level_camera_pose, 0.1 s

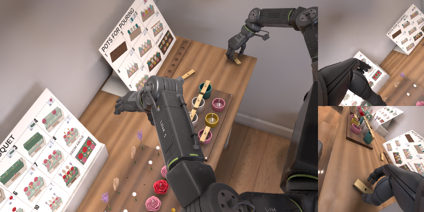R 306 1163 1126, 1 100 0, -91 0 -42, 32, tips 13 17 104, 20 62 105, 5 61 105, -8 34 56, -18 33 50. L -88 781 545, 0 100 0, 83 0 -56, 81, tips 13 10 103, 18 -89 104, 3 -90 105, -11 -90 102, -24 -88 86. Base. Camera 1993, -3 81 59, 100 4 0
R577791531501600500409500458032t500500500i500500500m500500500r500500500l500500500 L478695386500600500583500444081t500500500i500500500m500500500r500500500l500500500 B500500500

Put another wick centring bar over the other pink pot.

R577793532499600500409500459032l501500500
